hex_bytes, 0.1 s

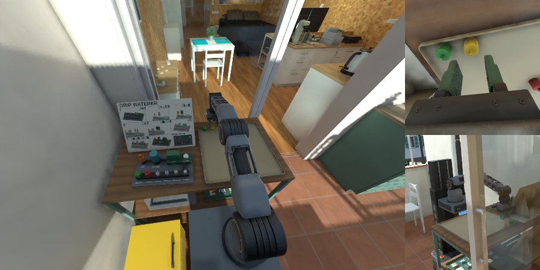R 73 616 688, 0 100 1, 99 0 12, 40. Base. Head -7 47. Camera 693, 0 73 68, 100 0 0

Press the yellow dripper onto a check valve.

800800847800800800940800800800800800
